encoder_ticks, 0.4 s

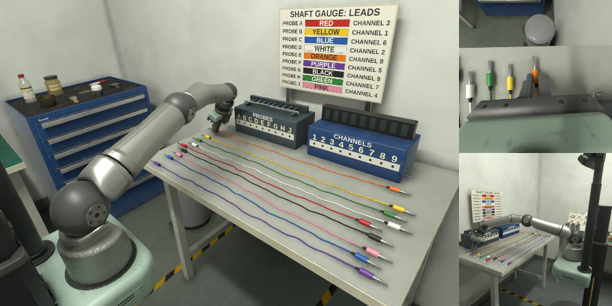R joints -14 70 15 36 15 63 -82, 739 340 27, 4 50 -86, 100 4 8, 12. Torso joints 410. Base. Camera -68 -597 557, 60 64 -47, 70 -71 -7
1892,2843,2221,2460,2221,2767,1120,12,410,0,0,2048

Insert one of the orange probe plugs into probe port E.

1898,2725,2201,2603,2236,2688,1236,0,410,0,0,2048
